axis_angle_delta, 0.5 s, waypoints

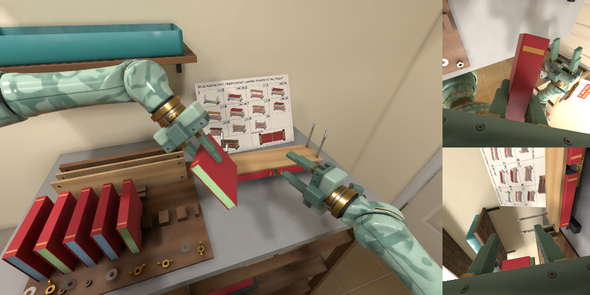R 560 -31 176, 63 77 -4, -3 -2 -100, 56. L 455 145 235, -1 -64 -76, 30 -73 61, 22. Base. Head 18 37. Camera 159 27 512, 76 24 -60, 31 -95 0

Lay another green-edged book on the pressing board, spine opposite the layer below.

right position: -7.5 -1.1 6.6; rotation: 0.07 -0.05 1.00 18.7
left position: 2.1 -7.0 2.4; rotation: -0.92 -0.16 -0.36 36.0; gripper: 0.0
base: 0.0 0.0 0.0
head: 0.1 0.0
